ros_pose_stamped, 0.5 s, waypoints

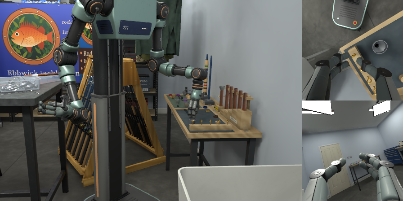R 79 -489 225, 29 -84 45, -86 -44 -27, 31, tips 0 -25 145, 12 23 147, -12 23 147. L 351 237 89, 0 -15 -99, -20 97 -15, 17, tips 0 18 145, 12 -16 147, -12 -16 147. Base. Camera 1120 -992 496, -65 73 -22, 74 67 1
right_pose: {position: {x: 0.0790, y: -0.4891, z: 0.2254}, orientation: {x: 0.373, y: -0.367, z: 0.762, w: 0.382}}
right_gripper: {position: 0.0307}
right_thumb: {thumb_x: 0.0000, thumb_y: -0.0246, thumb_z: 0.1450}
right_index: {index_x: 0.0115, index_y: 0.0233, index_z: 0.1467}
right_middle: {middle_x: -0.0115, middle_y: 0.0232, middle_z: 0.1469}
left_pose: {position: {x: 0.3509, y: 0.2368, z: 0.0885}, orientation: {x: 0.101, y: -0.992, z: 0.077, w: 0.010}}
left_gripper: {position: 0.0171}
left_thumb: {thumb_x: 0.0000, thumb_y: 0.0179, thumb_z: 0.1453}
left_index: {index_x: 0.0115, index_y: -0.0162, index_z: 0.1469}
left_middle: {middle_x: -0.0115, middle_y: -0.0162, middle_z: 0.1469}
base: {forward: 0.0000, left: 0.0000, turn_left: 0.000}

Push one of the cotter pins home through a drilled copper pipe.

right_pose: {position: {x: 0.0788, y: -0.4890, z: 0.2255}, orientation: {x: 0.372, y: -0.367, z: 0.762, w: 0.382}}
right_gripper: {position: 0.0312}
right_index: {index_x: 0.0115, index_y: 0.0236, index_z: 0.1466}
right_middle: {middle_x: -0.0115, middle_y: 0.0231, middle_z: 0.1470}
left_pose: {position: {x: 0.3564, y: 0.2362, z: 0.0588}, orientation: {x: 0.079, y: -0.994, z: 0.076, w: 0.008}}
left_gripper: {position: 0.0169}
left_index: {index_x: 0.0115, index_y: -0.0161, index_z: 0.1469}
left_middle: {middle_x: -0.0115, middle_y: -0.0161, middle_z: 0.1469}
base: {forward: 0.0000, left: -0.0001, turn_left: 0.000}
